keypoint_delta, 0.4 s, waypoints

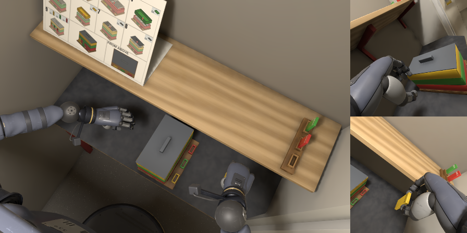R 186 958 163, 1 99 14, 43 -13 89, 15, tips 15 26 124, 15 67 125, 7 45 63, -10 43 56, -22 42 51. L -165 1161 381, 41 91 1, -91 41 -3, 37, tips 15 -21 124, 21 -73 125, 4 -73 125, -13 -73 122, -28 -75 109. Base. Camera 2115, 2 94 35, 100 -3 0

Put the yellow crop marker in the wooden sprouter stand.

R483580505502498509490503483t500509498i501491498m500500500r500499501l501499500 L499500500t500500500i500500500m500500500r500500500l500500500 B500500500
